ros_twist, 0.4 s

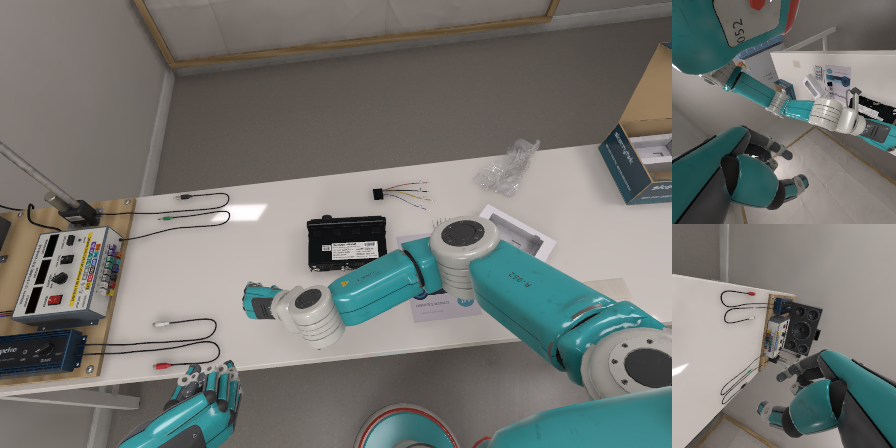R 429 -43 240, 59 -40 -70, 56 83 0, 14, tips 10 15 82, 10 47 83, 4 29 49, -7 26 44, -14 26 39. L 312 57 473, 66 -52 -54, 68 73 13, 10, tips 9 -17 82, 10 -45 83, 4 -29 49, -6 -27 44, -14 -25 40. Camera 181 4 808, 36 -33 -87, -77 -64 -7

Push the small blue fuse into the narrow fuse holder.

right_twist: {linear: {x: 0.000, y: 0.000, z: -0.032}, angular: {x: 0.00, y: 0.00, z: 0.00}}
right_gripper: {position: 0.014}
right_thumb: {thumb_x: 0.000, thumb_y: 0.000, thumb_z: 0.000}
right_index: {index_x: 0.000, index_y: 0.000, index_z: 0.000}
right_middle: {middle_x: 0.000, middle_y: 0.000, middle_z: 0.000}
right_ring: {ring_x: 0.000, ring_y: 0.000, ring_z: 0.000}
right_little: {little_x: 0.000, little_y: 0.000, little_z: 0.000}
left_twist: {linear: {x: -0.001, y: -0.001, z: -0.032}, angular: {x: 0.00, y: 0.00, z: 0.00}}
left_gripper: {position: 0.010}
left_thumb: {thumb_x: 0.000, thumb_y: 0.000, thumb_z: 0.000}
left_index: {index_x: 0.000, index_y: 0.000, index_z: 0.000}
left_middle: {middle_x: 0.000, middle_y: 0.000, middle_z: 0.000}
left_ring: {ring_x: 0.000, ring_y: 0.000, ring_z: 0.000}
left_little: {little_x: 0.000, little_y: 0.000, little_z: 0.000}
